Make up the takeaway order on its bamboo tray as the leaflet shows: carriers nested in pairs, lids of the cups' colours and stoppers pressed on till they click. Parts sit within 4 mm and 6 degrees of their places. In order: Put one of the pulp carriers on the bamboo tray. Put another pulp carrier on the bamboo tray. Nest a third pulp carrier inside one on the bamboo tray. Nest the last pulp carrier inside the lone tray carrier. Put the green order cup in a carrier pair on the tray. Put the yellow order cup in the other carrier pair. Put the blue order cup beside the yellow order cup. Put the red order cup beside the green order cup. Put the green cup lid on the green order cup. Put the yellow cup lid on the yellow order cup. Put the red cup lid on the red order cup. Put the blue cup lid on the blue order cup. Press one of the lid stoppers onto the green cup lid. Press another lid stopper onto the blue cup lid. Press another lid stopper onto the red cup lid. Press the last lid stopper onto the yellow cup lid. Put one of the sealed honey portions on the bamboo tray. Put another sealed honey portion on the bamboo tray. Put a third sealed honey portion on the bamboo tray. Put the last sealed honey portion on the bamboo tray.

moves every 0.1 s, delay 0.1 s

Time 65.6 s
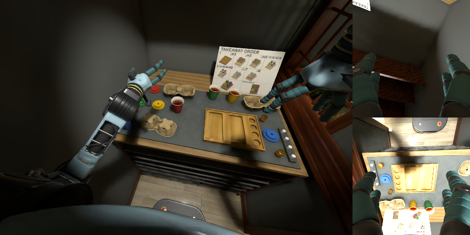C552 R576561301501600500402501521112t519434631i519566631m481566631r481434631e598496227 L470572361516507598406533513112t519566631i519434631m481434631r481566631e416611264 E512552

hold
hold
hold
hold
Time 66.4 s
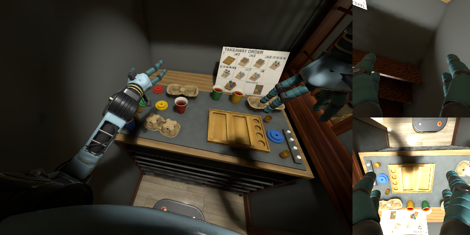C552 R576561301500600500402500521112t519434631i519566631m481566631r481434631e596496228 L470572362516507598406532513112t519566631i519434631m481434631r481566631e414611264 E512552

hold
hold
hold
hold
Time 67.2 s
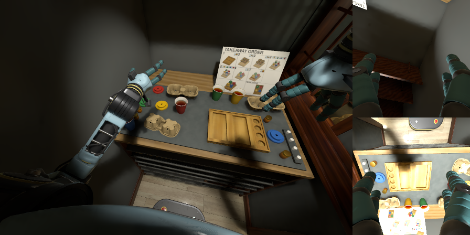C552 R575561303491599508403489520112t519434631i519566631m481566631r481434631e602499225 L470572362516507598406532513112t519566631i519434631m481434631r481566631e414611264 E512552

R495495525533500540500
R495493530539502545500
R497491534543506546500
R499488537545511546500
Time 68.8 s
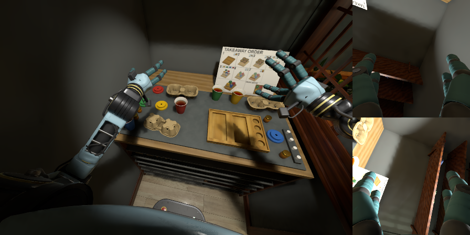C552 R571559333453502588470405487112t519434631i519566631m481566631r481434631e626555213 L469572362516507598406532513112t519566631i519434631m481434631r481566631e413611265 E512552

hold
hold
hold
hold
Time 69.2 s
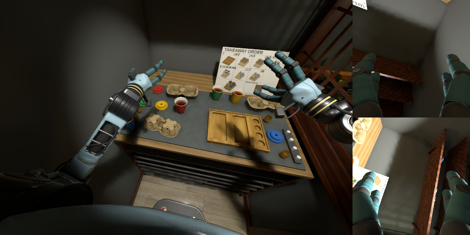C552 R571559333454502589471405487112t519434631i519566631m481566631r481434631e626555214 L469572362516507598406532513112t519566631i519434631m481434631r481566631e413611265 E512552

hold
R499500499
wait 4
R499499498
hold
hold
R499499498
hold
hold
hold
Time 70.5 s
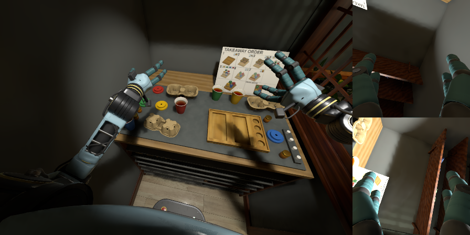C552 R571559333454502589471405488112t519434631i519566631m481566631r481434631e626554213 L469572362516507598406532513112t519566631i519434631m481434631r481566631e413611265 E512552

hold
hold
Re499503500
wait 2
Re500506500
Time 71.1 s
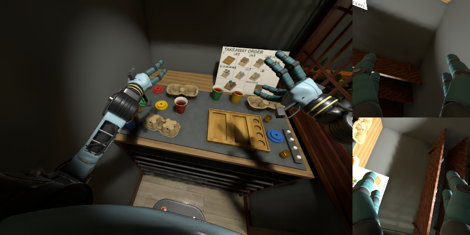C552 R571559333454502589471405488112t519434631i519566631m481566631r481434631e626554213 L469571362516507598406532513112t519566631i519434631m481434631r481566631e413611265 E512552

Re500507500
Re500508500
Re499509500
Re499511500
Re499513500
Re499516500
Re498522500
Re497531500
Re497533500
Re496533500
Re496533500
Re496533500
Re496533500
Re496533500
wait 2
L500499499
L507494497503504497500
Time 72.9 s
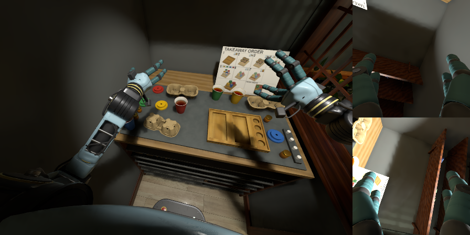C552 R571558333454502589471405487112t519434631i519566631m481566631r481434631e626554213 L469571362516507598406532513112t519566631i519434631m481434631r481566631e413611265 E512552

L516487494506510494500
L530474489511518487500
L539464484516525483500
L537463482516524482500
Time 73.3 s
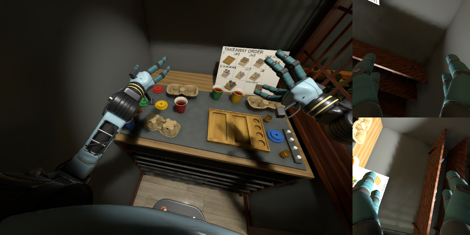C552 R571559333454502589471405488112t519434631i519566631m481566631r481434631e626554213 L478565359531495595413540530112t519566631i519434631m481434631r481566631e413611265 E512552

L529468483514520485500
L517479488509513489500
hold
L502495496
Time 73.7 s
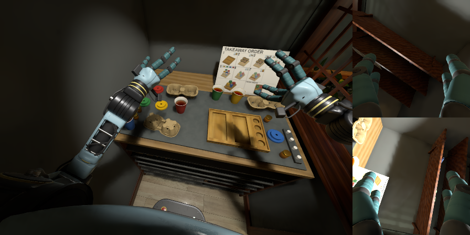C552 R571559333454502589471405488112t519434631i519566631m481566631r481434631e626554213 L486556355545479587426546549112t519566631i519434631m481434631r481566631e414611265 E512552

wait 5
L499500499
L498500499
hold
hold
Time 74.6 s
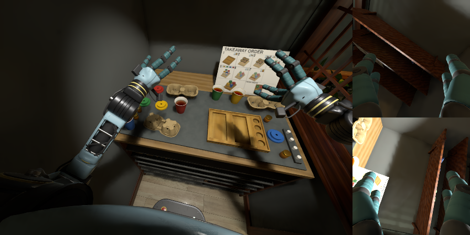C552 R571559333454502589471405488112t519434631i519566631m481566631r481434631e626554213 L486556355546478586427546550112t519566631i519434631m481434631r481566631e414611264 E512552

L499500499
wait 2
B501499504
B505498515
B510495530
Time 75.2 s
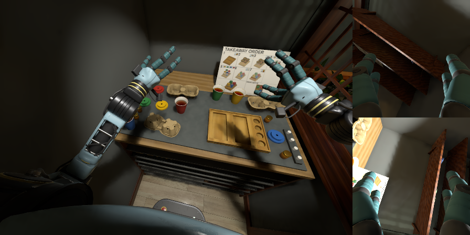C552 R571558333454502589471405487112t519434631i519566631m481566631r481434631e626554213 L486556355546478586427546550112t519566631i519434631m481434631r481566631e414611265 E512552

B515493544
B520491556
B523490565
B524489570
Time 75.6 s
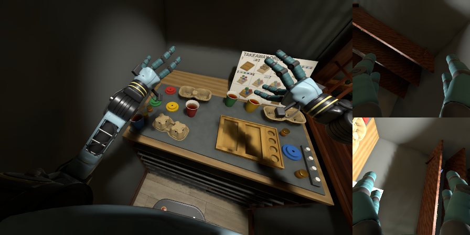C552 R571559333454502589471405488112t519434631i519566631m481566631r481434631e626554214 L486556355546478586427546550112t519566631i519434631m481434631r481566631e414611265 E512552

B524489570
B523490566
B520491558
B516493548
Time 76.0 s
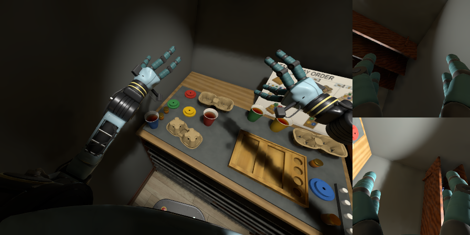C552 R571559333454502589471405488112t519434631i519566631m481566631r481434631e626554213 L486556355546479586427546550112t519566631i519434631m481434631r481566631e413611264 E512552

B512495534
B506497519
hold
hold
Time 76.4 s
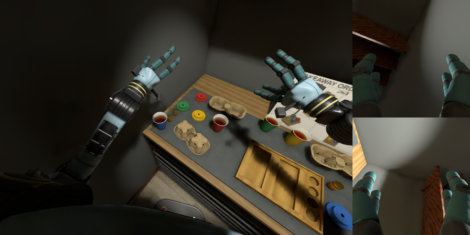C552 R571558332454502589471405488112t519434631i519566631m481566631r481434631e626554212 L486556354546479586427546550112t519566631i519434631m481434631r481566631e413611263 E512552

hold
hold
hold
hold
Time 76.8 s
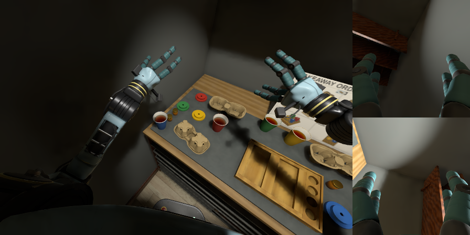C552 R571559333454502589471405488112t519434631i519566631m481566631r481434631e626554213 L486556355546478586427546550112t519566631i519434631m481434631r481566631e414611264 E512552

hold
hold
E498500
E483501
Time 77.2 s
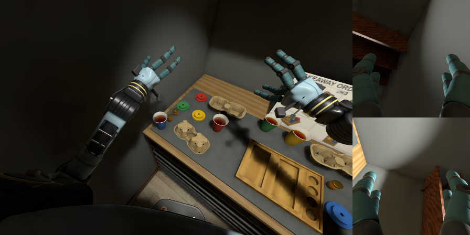C552 R571558333454502589471405487112t519434631i519566631m481566631r481434631e626554214 L485556355546478586427546550112t519566631i519434631m481434631r481566631e414611264 E512552

E456502
E422503
E392504
E371505
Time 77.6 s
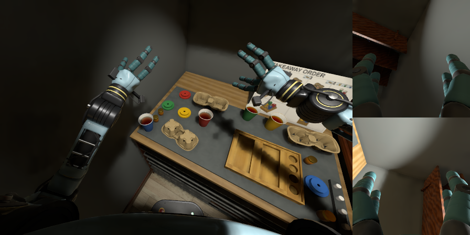C552 R539558348432502573476405480112t519434631i519566631m481566631r481434631e625554248 L451556347521478595416546529112t519566631i519434631m481434631r481566631e407611240 E497552

E364506
E372505
E394504
E428503
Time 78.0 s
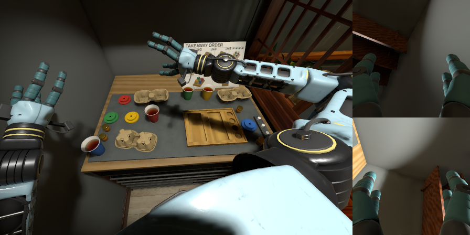C554 R469558352403502526490405470112t519434631i519566631m481566631r481434631e594553312 L395555303467478592414546480112t519566631i519434631m481434631r481566631e414610189 E465554

hold
hold
hold
hold
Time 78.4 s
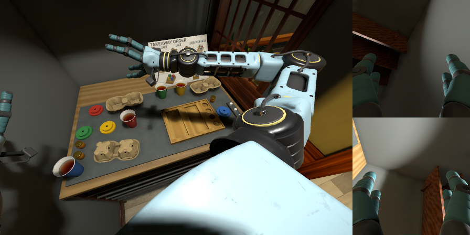C554 R452558346401502513494405469112t519434631i519566631m481566631r481434631e582553324 L386555289455478587417546469112t519566631i519434631m481434631r481566631e419610178 E457554

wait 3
R503498507502503499500
R506497518505506499500t500506500i500494500m500494500r500506500
R513495537509512497500t500512500i500488500m500488500r500512500
R518493554514518496500t500512500e503495498 Le500500501
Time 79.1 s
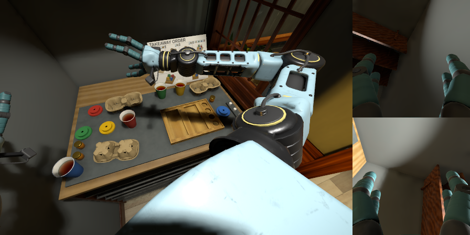C554 R453557350401502517492406467110t519437631i519563631m481563631r481437631e582552324 L386555289455478587417546468112t519566631i519434631m481434631r481566631e420610178 E457554

R524492568517523494500t500511500i500489500m500489500r500511500
R529494576518526492500t500511500i500489500m500489500r500511500
R533495580518528490500t500511500i500489500m500489500r500511500
R535497581518528488500t500511500i500489500m500489500r500511500
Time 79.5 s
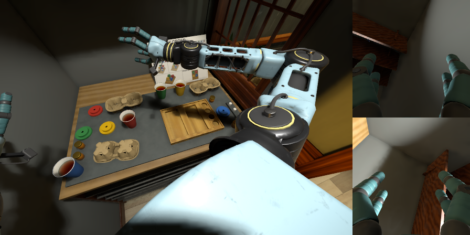C554 R460555372408503540477414454081t519452631i519549632m481549632r481451632e583552323 L386555289455478587417546468112t519566631i519434631m481434631r481566631e419610178 E457554

R539500579517528486500t500510500i500489500m500489500r500511500
R543504577515528483500t500504500i500496500m500496500r500504500
R548509574512527481500t500504500i500496500m500496500r500504500
R553514570509526478500i500497499m500497499r500503499
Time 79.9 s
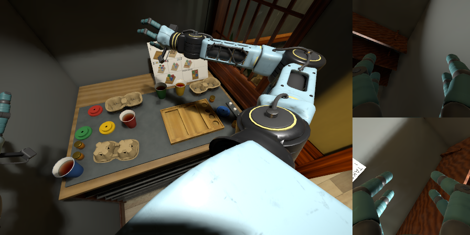C554 R471555395422505562455427450061t519462631i519540632m481540632r481460632e581552324 L386555289455478587417546468112t519566631i519434631m481434631r481566631e420610178 E457554

R557521564505525476500t500511499i500483498m500483498r500517498
R560527558501523474500t500504499i500494499m500494499r500506499
R563534551497521472500t500498500i500501500m500501500r500499500
R565540545494517470500m500506501r500494501
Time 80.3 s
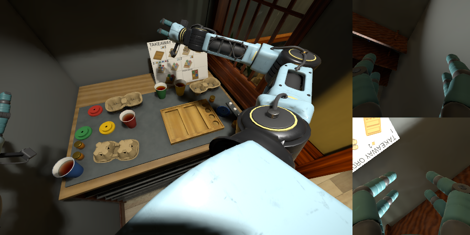C554 R491563420447518583423448462045t519469631i519530630m481530630r481470630e579553326 L386555289455478587417546468112t519566631i519434631m481434631r481566631e420610178 E457554

R567546536490514470500
R567550528486510470500t500499500i500502500m500502500r500498500
R566555518482506470500
R565559509479501471500
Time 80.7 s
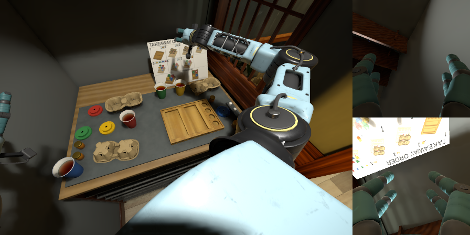C554 R512578432469541586406473479056t519464631i519536631m481536631r481464631e579553326 L386555289455478587417546468112t519566631i519434631m481434631r481566631e420610178 E457554

R562563499477496474500
R559565491475491477500
R555567481473486480500
R550567474472482483500e497502502 Le499500501
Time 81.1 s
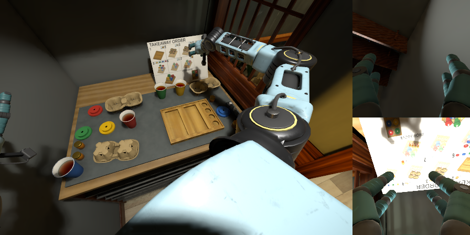C554 R532599432481568571402496478056t519464631i519536631m481536631r481464631e579554326 L386555289455478587417546468112t519566631i519434631m481434631r481566631e419610178 E457554

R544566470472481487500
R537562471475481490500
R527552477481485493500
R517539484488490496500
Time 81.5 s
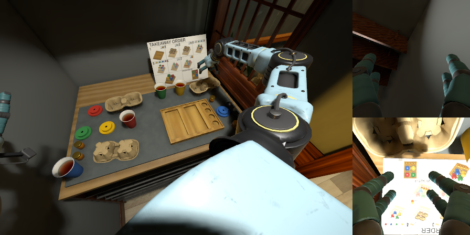C554 R546621424481588544409501460056t519464631i519536631m481536631r481464631e577556327 L385555289455478587417546468112t519566631i519434631m481434631r481566631e419610178 E457554

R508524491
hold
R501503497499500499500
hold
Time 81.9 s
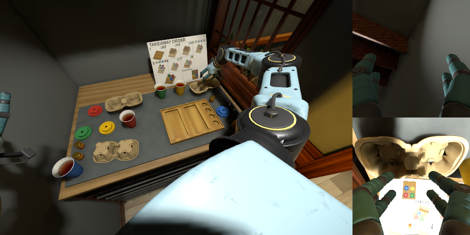C554 R549629421480591536411499454056t519464631i519536631m481536631r481464631e575558328 L385555289455478587417546468112t519566631i519434631m481434631r481566631e419610178 E457554

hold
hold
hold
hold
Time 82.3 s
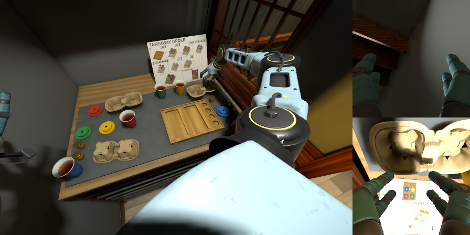C554 R549629421481591536411500454056t519464631i519536631m481536631r481464631e575558328 L385555289455478587417546468112t519566631i519434631m481434631r481566631e419610178 E457554

hold
R499498498
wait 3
R497499494
R494499489
R489499480500499500500
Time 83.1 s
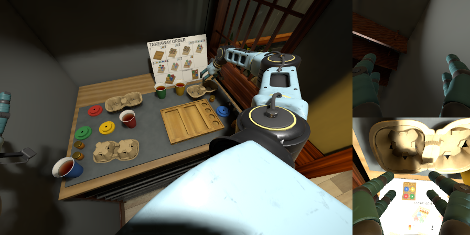C554 R549629420481591536411500454056t519464631i519536631m481536631r481464631e576557328 L385555289455478587417546468112t519566631i519434631m481434631r481566631e419610178 E457554

R486498473
R486498473
R489498477
R493499485
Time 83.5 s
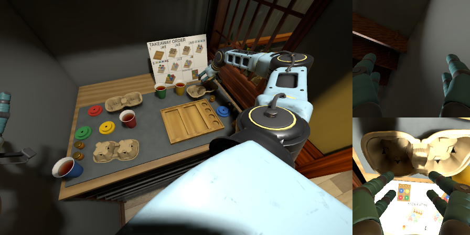C554 R545629413481591536411500454056t519464631i519536631m481536631r481464631e581555324 L385555289455478587417546468112t519566631i519434631m481434631r481566631e419610178 E457554

hold
R498499496
hold
hold
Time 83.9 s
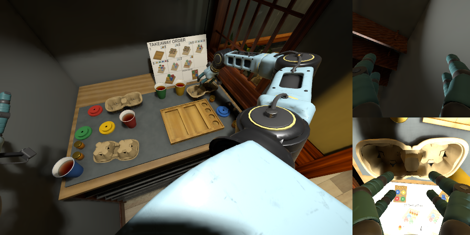C554 R544629410481591536411500454056t519464631i519536631m481536631r481464631e582554323 L385555289455478587417546468112t519566631i519434631m481434631r481566631e419610178 E457554

hold
R499506499
R499514499500499500500
R499528499
R500539499
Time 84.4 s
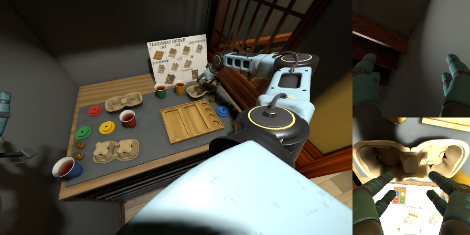C554 R543633411481591536412500453056t519464631i519536631m481536631r481464631e581556324 L385555289455478587417546468112t519566631i519434631m481434631r481566631e419610178 E457554

R500541499
R501536499
R501526498
R500517498
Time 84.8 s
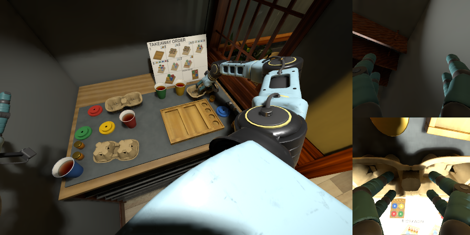C554 R543645411480591535412500453056t519464631i519536631m481536631r481464631e577560327 L385555289455479587417546468112t519566631i519434631m481434631r481566631e419610178 E457554

R501509498
hold
hold
Rt500506500i500494500m500494500r500506500
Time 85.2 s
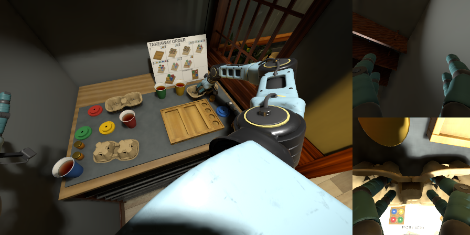C554 R543648411481591536412500453056t519464631i519536631m481536631r481464631e576561327 L385555289455478587417546468112t519566631i519434631m481434631r481566631e419610178 E457554

Rt500512500i500488500m500488500r500512500
Rt500512500i500488500m500488500r500512500
Rt500512500i500488500m500488500r500512500
Rt500502500i500498500m500499500r500501500
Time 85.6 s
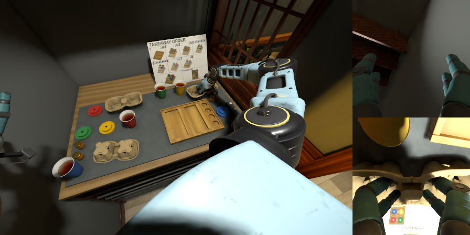C554 R543648411481591536412500453039t519473632i519529632m481525631r481475631e576561327 L385555289455478587417546468112t519566631i519434631m481434631r481566631e419610178 E457554

Rt500505498i500492498m500496499r500503499
Rt500508497i500487496m500491497r500507497
Rt500509497i500485496m500489497r500510497
hold
Rr500508498
Rm500491498
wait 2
R499490498
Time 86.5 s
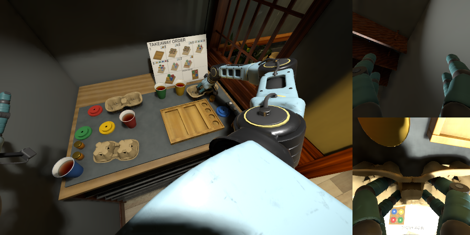C554 R543648411481591536412500453038t519473631i519528631m481524631r481477630e576561327 L385555289455478587417546468112t519566631i519434631m481434631r481566631e419610178 E457554

R499478497501502500500
R497458490500507500500
R494444481500515500500
R489444466500528500500
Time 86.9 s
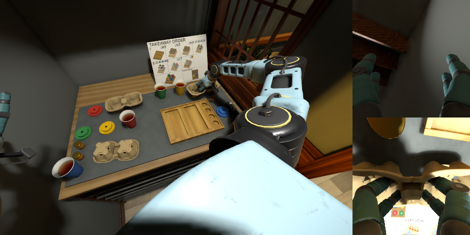C554 R543638408483591537409500458038t519473631i519528631m481524631r481477630e581556324 L385555289455478587417546468112t519566631i519434631m481434631r481566631e419610178 E457554

R485454453500540500500
R481472444500549500500
R480488440501553500500
R479499440501555500500
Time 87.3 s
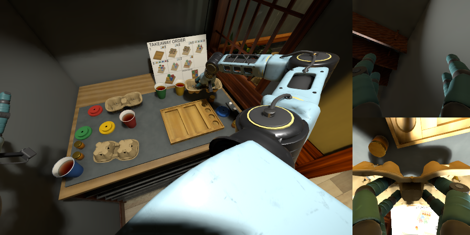C554 R538627393502592540400500504038t519474631i519528631m481524631r481477630e587551319 L385555289455478587417546468112t519566631i519434631m481434631r481566631e419610178 E457554

R480504439501556500500
R480506438501556500500
R479506438500556500500
R480506439500555500500
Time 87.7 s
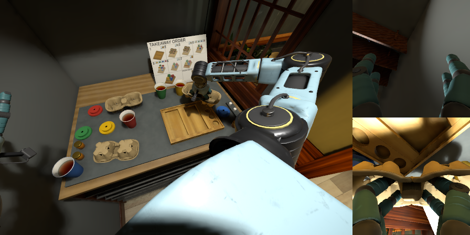C554 R532629374524591533420499560038t519474631i519528631m481524631r481477630e584554322 L385555289455478587417546468112t519566631i519434631m481434631r481566631e419610178 E457554

R481506442500552499500e475511520
R485505451500543499500
R488503463500532499500
R493502477499520499500
